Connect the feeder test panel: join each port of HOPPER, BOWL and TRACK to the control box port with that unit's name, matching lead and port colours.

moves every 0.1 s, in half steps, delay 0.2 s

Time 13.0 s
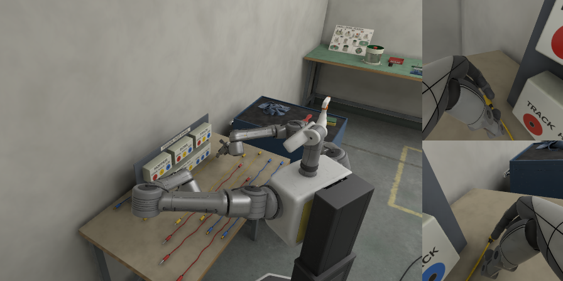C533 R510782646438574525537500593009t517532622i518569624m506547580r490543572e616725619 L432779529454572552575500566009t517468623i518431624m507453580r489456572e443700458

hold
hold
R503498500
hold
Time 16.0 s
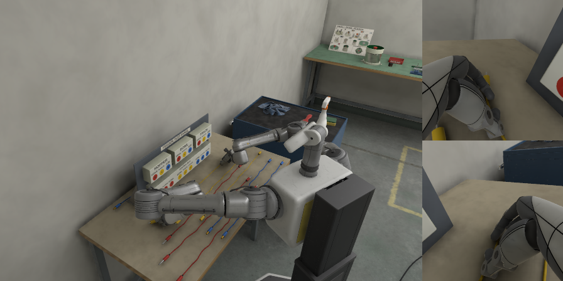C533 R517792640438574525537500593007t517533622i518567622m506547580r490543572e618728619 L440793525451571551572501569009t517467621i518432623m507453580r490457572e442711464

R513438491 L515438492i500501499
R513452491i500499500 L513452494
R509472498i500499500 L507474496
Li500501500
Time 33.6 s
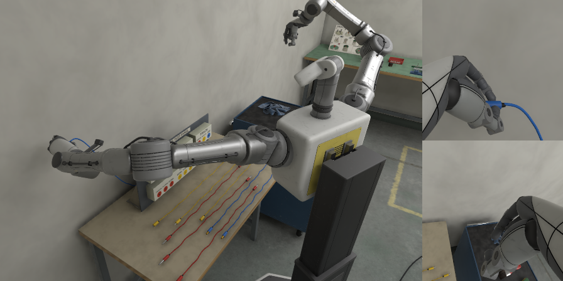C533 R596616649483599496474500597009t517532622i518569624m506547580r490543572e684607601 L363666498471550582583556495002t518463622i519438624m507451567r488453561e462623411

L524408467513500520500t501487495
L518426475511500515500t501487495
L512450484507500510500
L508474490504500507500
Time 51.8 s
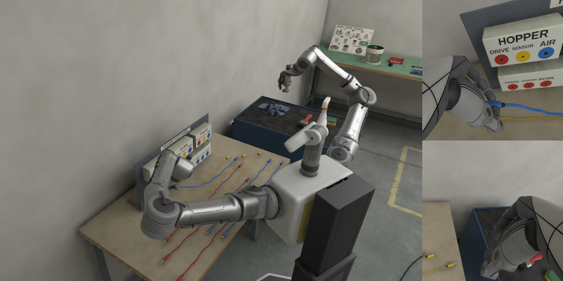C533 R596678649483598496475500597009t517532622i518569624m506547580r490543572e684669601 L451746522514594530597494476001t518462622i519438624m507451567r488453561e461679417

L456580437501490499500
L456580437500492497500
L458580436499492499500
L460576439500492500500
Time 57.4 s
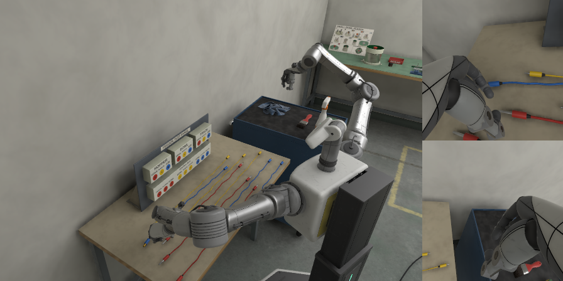C533 R603679657484598494467500594009t517532622i518569624m506547580r490543572e694669616 L447778483510594533599491496013t516470622i518429623m507453580r489457571e498675404

hold
L508498514t500498500i500501500
L516498533501502502500i500503499
L524498560503506500500t500499500i500501500
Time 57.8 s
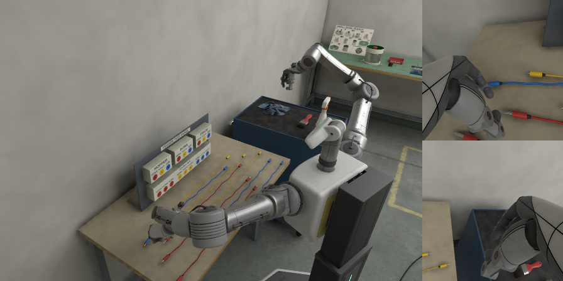C533 R602678657484599495467500594009t517532622i518569624m506547580r490543572e694669616 L447778483510594533599491496012t516469622i518429623m507453580r489457571e498675404

L530500583506508501500t500497499i500503499
L536500599506508501500t500500501i500500501
L540500603506508501500
L541500605506510501500t500501501
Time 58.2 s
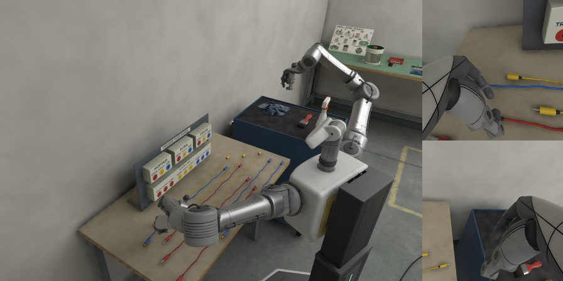C533 R602678657484599495467500594009t517532622i518569624m506547580r490543572e694669616 L452778497511593535599491491009t517467622i518431623m507453580r489457571e492678408

L541500605506510501500
L540500603506508501500
L538500605507508502500
L538500605507510502500e452536588
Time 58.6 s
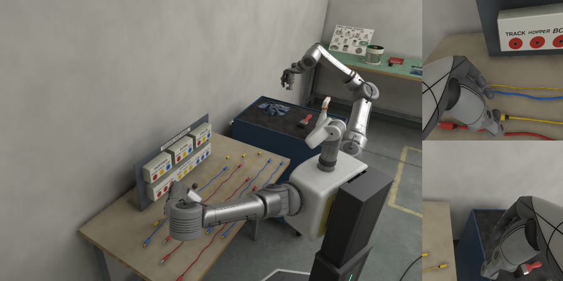C533 R602678657484599495467500594009t517532622i518569624m506547580r490543572e694669616 L461779520514592538598492484010t517468623i518431624m507453580r489457571e480686420

L540498603506510501500
L540498603506508501500
L540500603506508501500
L540502603506508501500
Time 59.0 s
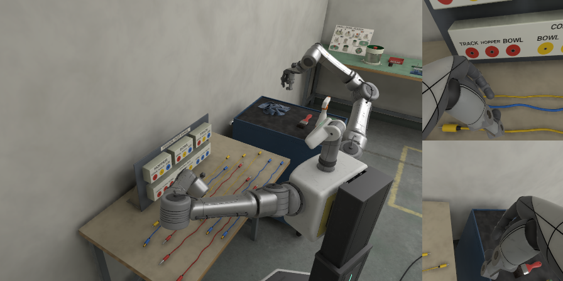C533 R602679657484599495467500594009t517532622i518569624m506547580r490543572e694669616 L469779543516590540597493477010t517468623i518431624m507453580r489457571e470693438

L541500602507510502500
L549500596507510502500e488528598
L560500587507508499500
L574500579507508499500
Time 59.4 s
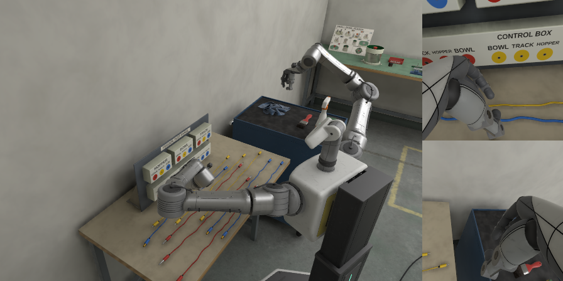C533 R602679657484599495467500594009t517532622i518569624m506547580r490543572e694669616 L477779566518589543595495470010t517468623i518431624m507453580r489457571e464702458

L582500570506510501500
L586500568506510501500
L588500568507508499500
L590502567507508499500
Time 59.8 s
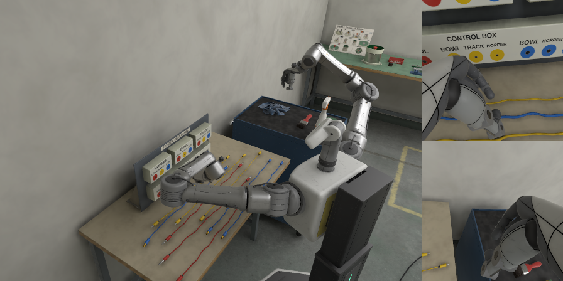C533 R603678657484599495467500594009t517532622i518569624m506547580r490543572e694670616 L494780583521587545593496464010t517468623i518431624m507453580r489457571e464707478

L590502567507510499500e524522593
L588500568507510499500e533522594
L586500565507510499500
L588502564507510499500
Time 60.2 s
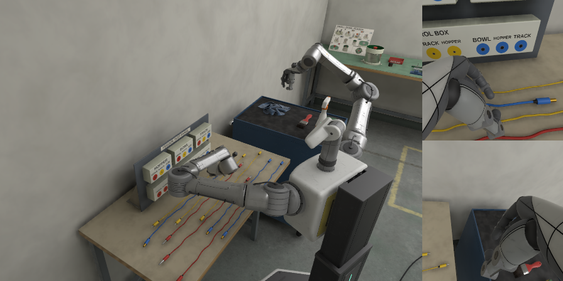C533 R603678657484599494467500594009t517532622i518569624m506547580r490543572e694669615 L513780598524585547591498458010t517468623i518431624m507453580r489457571e468714498

L585504563507510499500
L577508559506508498500
L568512551506508498500
L548512536504508499500
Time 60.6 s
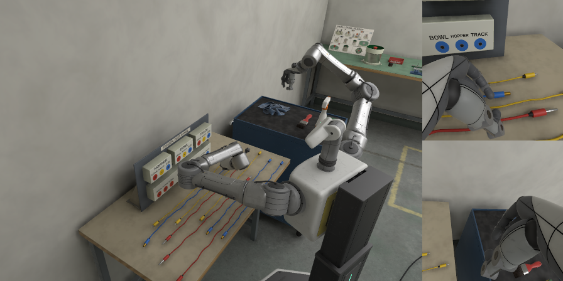C533 R603679657484599494467500594009t517532622i518569624m506547580r490543572e694669615 L531781612528583549587499451010t517468623i518431624m507453580r489457571e476719516

L530508519504506499500
L512504506
L502500499
hold
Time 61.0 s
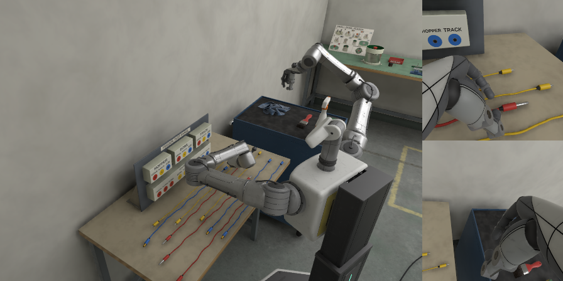C533 R603679657484598494467500594009t517532622i518569624m506547580r490543572e694669615 L541784620531581550585500447010t517468623i518431624m507453580r489457571e483723526

hold
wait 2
L498500497
L495500494
hold
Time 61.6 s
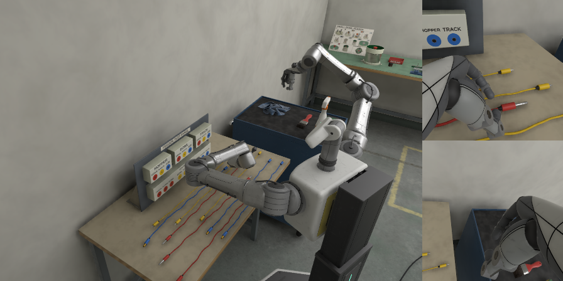C533 R603679657484598494467500594009t517532622i518569624m506547580r490543572e694669615 L541784620531581550585500447010t517468623i518431624m507453580r489457571e483724526

hold
hold
L502502506
L504508515500502500500
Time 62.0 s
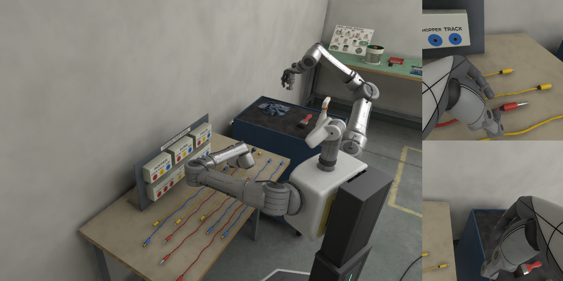C533 R603679657484598494467500594009t517532622i518569624m506547580r490543572e694669615 L540784619531581550585500447010t517468623i518431624m507453580r489457571e483724525

L508516527500504500500
L513522533501504502500
L511522530501504502500
L508522519
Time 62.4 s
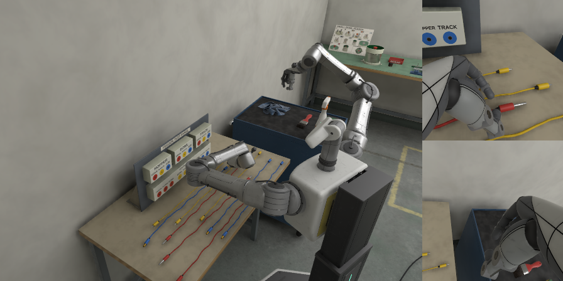C533 R603679657484599494467500594009t517532622i518569624m506547580r490543572e694669615 L542787624532581549584500445010t517468623i518431624m507453580r489457571e486726529

L503520510
L501518502
L500514497
L499510496
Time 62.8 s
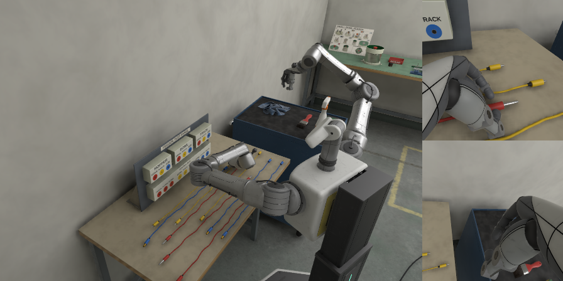C533 R603679657484598494467500594009t517532622i518569624m506547580r490543572e694669615 L543791628532581549583500444010t517468623i518431624m507453580r489457571e488728531

hold
hold
Lt500501500
hold
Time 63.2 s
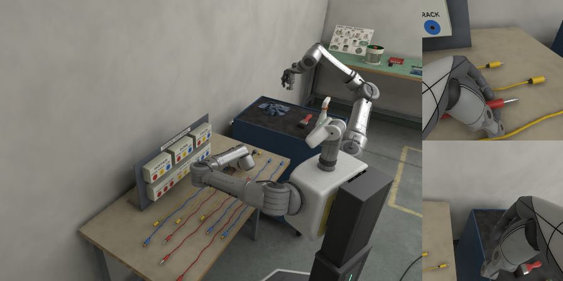C533 R603678657484598495467500594009t517532622i518569624m506547580r490543572e694669615 L543793628532581549583501444010t517467622i518431624m507453580r489457571e488730531

Lt500499500i500502500
Lt500496500i500505500
hold
Lt501496500i501505500
Lt501496500i501505500
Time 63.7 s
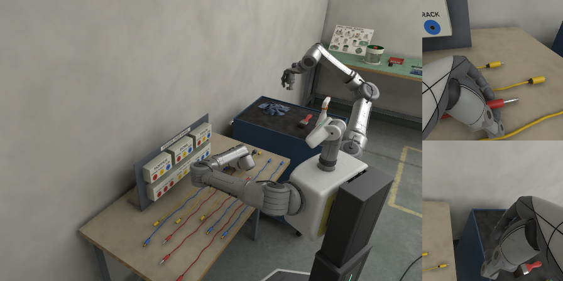C533 R603679657484598494467500594009t517532622i518569624m506547580r490543572e694669616 L543793628532581549583501444009t517467622i518432624m507453580r489457571e488730531

Li501505500
Lt500499501i499500500
Lt500497499i500504498m500500499
Lt500492497i501509495m500500496r500500497
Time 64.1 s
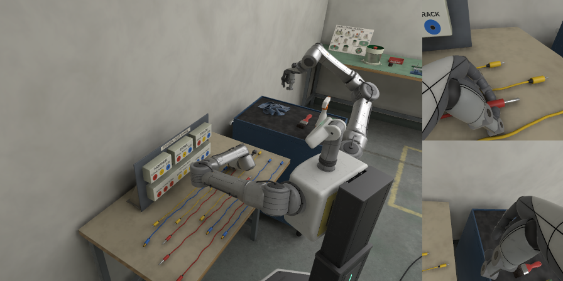C533 R603679657484598494467500594009t517532622i518569624m506547580r490543572e694669616 L543793628532581549583501444003t517464622i519437624m507453580r489457571e488730530

Lt501488496i502512494
L499502498t501488496m500500497r500500497
Lt501488496m500500497r500500497
Lt501489497m500500497r500500497
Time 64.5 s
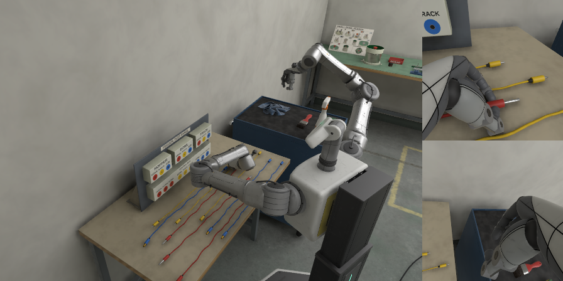C533 R603679657484598494467500594009t517532622i518569624m506547580r490543572e694669616 L543793628532581549583500444002t517463621i519439623m507452577r489456569e488730531

L499496498t501489497m500500497r500500497
L498490497t501489497m500500497r500499497
L496472495t501490497i502508496m500500497r500499497
L493454491502498499500t500494498i501505498m500500497r500499497
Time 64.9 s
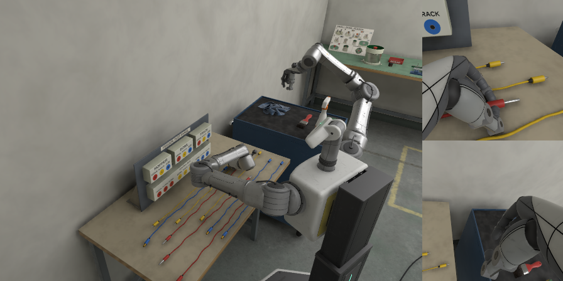C533 R603679657484598494467500594009t517532622i518569624m506547580r490543572e694669616 L543793628532581549583500444001t518463621i519439623m507452573r489456565e488730531

L483438478500490497500t500496499i501504499m500500497
L472428464499480496500t500496499m500499498r500499498
L459422451498472494500t500495499i501505498m500499498
L449420441497468492500t500494498i501507497r499498499
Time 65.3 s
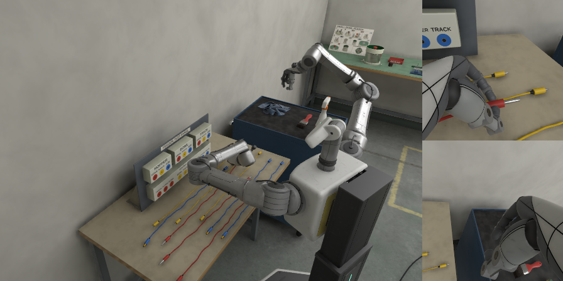C533 R603679657484598494467500594009t517532622i518569624m506547580r490543572e694669615 L539781624530580551587499451002t517463622i519438624m507452569r489455561e485723528

L445418439497466492500t500492498i501508496
L445420439497466492500t500491497i501509495
L446420438497466492500t501490497i502510495
L446418438495464494500t501489496i502511494
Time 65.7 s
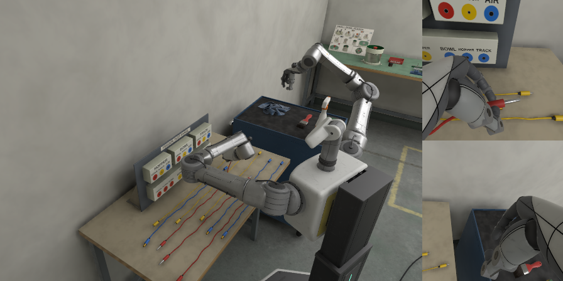C533 R603679657484598494467500594009t517532622i518569624m506547580r490543572e694669615 L529766614523580556595494470002t517463622i519438624m507451568r489453560e480715522

L445418439495464494500t501489496
L445418439497466492500t501488496i502512494
L445420439497466492500t501488496
L444428437497464492500t501488496e488440459
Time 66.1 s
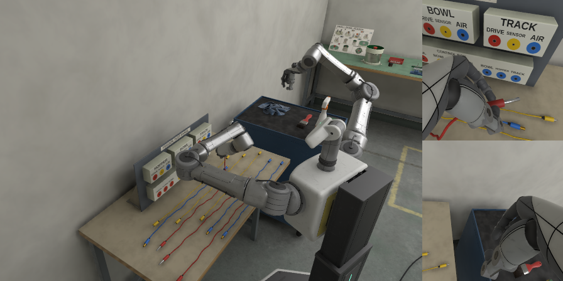C533 R603679657484598494467500594009t517532622i518569624m506547580r490543572e694669615 L518749601512580558599488495001t518462622i519439623m507451567r488453560e475705514

L442452436497464492500t501488496e488440451
L441482434499466493500t500488496e487452444
L439518431501466492500t501488496e485476441
L433542428501464492500t501488496
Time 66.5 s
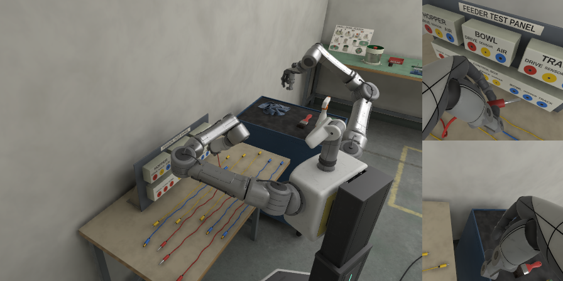C533 R603679657484598494467500594009t517532622i518569624m506547580r490543572e694669615 L505737588502580559596483520001t518462622i520438623m507451567r488453560e471693504

L432556426502464493500t501490497i501510496
L432558426502464493500t501491497i501509496
L436558428502466493500t500493498i500508497
L436558428502466493500t500494498i500507497
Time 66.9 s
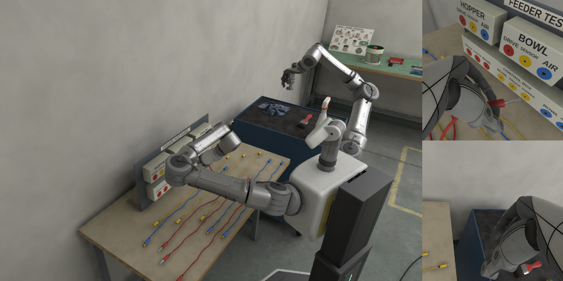C533 R603679657484598494467500594009t517532622i518569624m506547580r490543572e694670615 L491746574491579560587477544001t518462622i520438624m507451567r488453560e467692491

L436558428502466493500t500495498i500505497
L435556426502466493500t500495498
L435556429502466493500t500495498
L437556432502466493500t500495499i501506498
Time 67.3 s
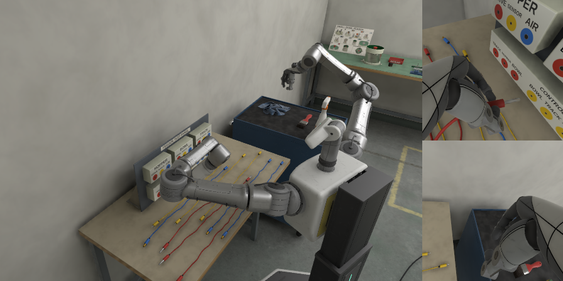C533 R603679657484598494467500594009t517532622i518569624m506547580r490543572e694670615 L476759558480579558572471563002t518463622i519438624m507451567r488453560e464699476

L439550444504470495500
L442542461502476496500t500494498
L449530487500486497500t500494498i501506497
L459518506500494500500t500494498
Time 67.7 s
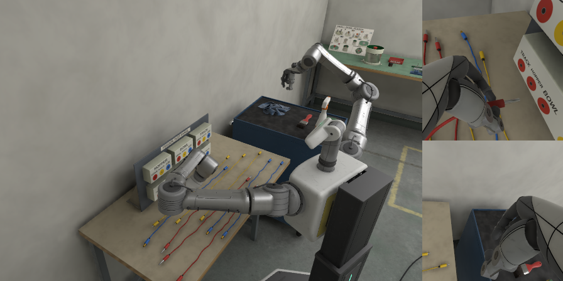C533 R603678657484599494467500594009t517532622i518569624m506547580r490543572e694670616 L462771546471579555554466577002t517463622i519438624m507451567r488453560e463703463

L471510512500498500500t500492497i501507496
L483504511t500494498i501506497
Lt500494499i501505498
Lt500495499
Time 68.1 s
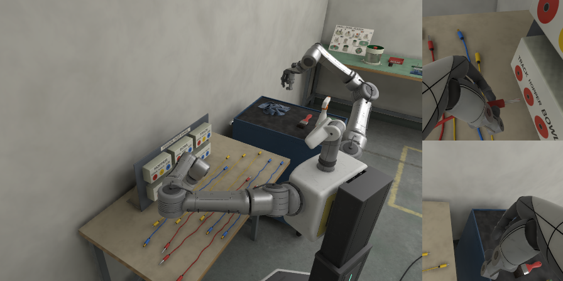C533 R603679657484599494467500594009t517532622i518569624m506547580r490543572e694670616 L454775547470579553550466580002t518463622i519438624m507451567r488453560e463705462

L500498497t500494498
L499498498t500494498
hold
hold
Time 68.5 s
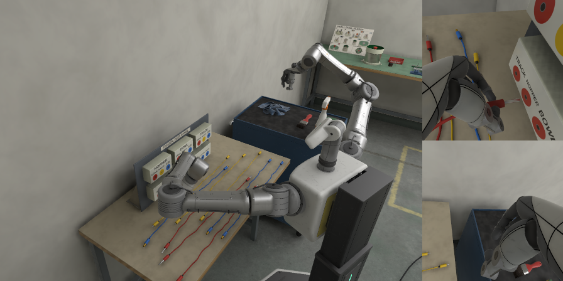C533 R603678657484599495467500594009t517532622i518569624m506547580r490543572e694670616 L453775547469579553550466579002t517463622i519438624m507451567r488453560e463705462

hold
L502496499501498502500t500495498
L500496500t500495498
L498496504502496503500t500494498
L495496504502496503500t500494498
